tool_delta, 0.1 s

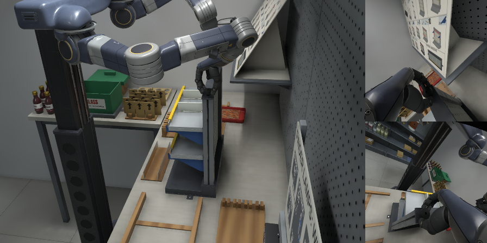R 65 500 1080, 0 100 0, -75 0 66, 23, tips 15 28 124, 24 65 125, 6 66 125, -10 41 57, -21 41 52. L 124 500 1394, 0 100 0, -36 0 -93, 24, tips 15 -27 124, 24 -66 125, 6 -67 125, -10 -41 57, -21 -41 52. Base. Camera 912, -2 50 87, 100 4 0

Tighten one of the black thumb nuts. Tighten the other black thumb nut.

R500500501500500512485t499506499i500497499m500498500r499502499l500500500 L499500501500500513485t500489497i499507498m500505498r500499500l501500500 B500500500
